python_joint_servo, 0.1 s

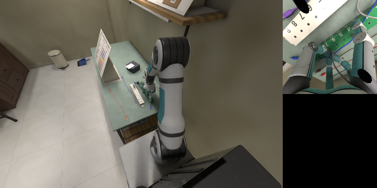R joints 19 28 116 -2 32 74, 526 -163 48, 7 -4 -100, -2 -100 4, 3, tips 0 -10 132, 89 -29 145, 6 11 134, -5 4 129, -89 -29 145. Torso joints 640. Base. Head -25 51. Camera 11 154 780, 57 -27 -78, -42 -91 0
arm.servo_j([0.328, 0.486, 2.016, -0.034, 0.555, 1.294])
arm.gripper.move(0.003)
arm.move_thumb(0.000, -0.010, 0.132)
arm.move_index(0.089, -0.029, 0.145)
arm.move_middle(0.006, 0.011, 0.134)
arm.move_ring(-0.005, 0.004, 0.129)
arm.move_little(-0.089, -0.029, 0.145)
torso.move(0.640)
base.move(0.000, 0.000, 0.000)
head.move(-0.438, 0.893)

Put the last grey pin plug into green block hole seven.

arm.servo_j([0.329, 0.496, 2.016, -0.034, 0.545, 1.294])
arm.gripper.move(0.000)
arm.move_thumb(0.000, -0.004, 0.127)
arm.move_index(0.089, -0.029, 0.146)
arm.move_middle(0.001, 0.002, 0.127)
arm.move_ring(-0.002, 0.003, 0.127)
